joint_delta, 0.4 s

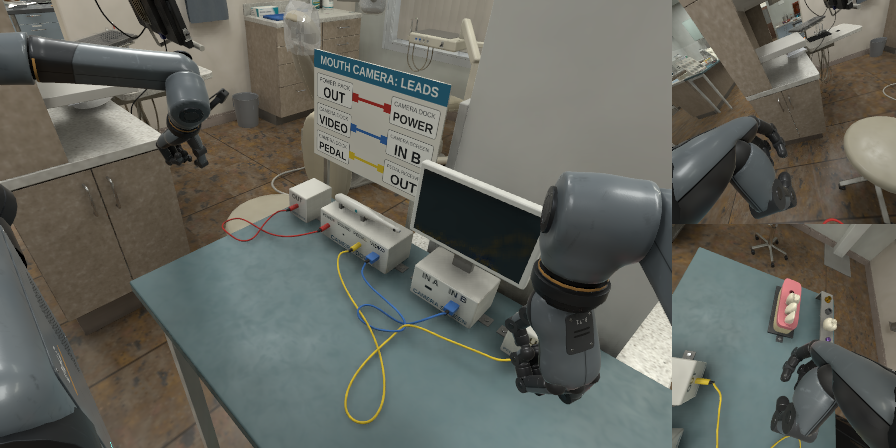R joints 89 85 -85 94 -79 93 -39, 537 -281 181, 21 46 -87, -35 -79 -50, 10, tips 18 28 108, 26 65 109, 6 44 75, -13 40 66. L joints 110 104 -116 104 -109 90 -46, 479 495 153, 26 4 -97, 35 -94 5, 9, tips 17 -28 107, 26 -65 109, 6 -44 75, -13 -40 67. Torso joints 625. Base. Camera 160 -329 586, 56 58 -59, 74 -68 3

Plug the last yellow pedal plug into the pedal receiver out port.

R500500500499501502498501t500500500i500500501m500500500r500500500 L499498500498500499500501t499500500i500500500m500500499r500500500 B500500500
